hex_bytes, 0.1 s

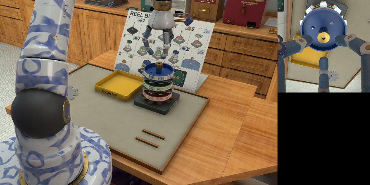R 79 352 844, 0 100 0, -68 0 -73, 44, tips 0 -30 147, 26 15 147, -26 15 147. Base. Camera 572, 0 53 85, 100 -1 0

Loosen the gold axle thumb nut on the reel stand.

800800800800800800AF9800800800800800800800800800800800800
